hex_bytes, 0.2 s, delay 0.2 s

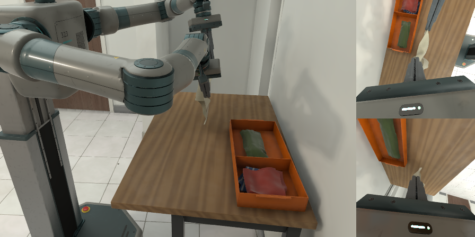R 108 392 991, 21 82 53, -98 16 15, 2. L 134 293 1148, 18 95 -27, -96 11 -26, 2. Base. Camera 625, 0 45 89, 100 1 0

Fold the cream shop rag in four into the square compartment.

7BA7B67C48128D17F3FF47A97A582F84B83C65EFFF800800800
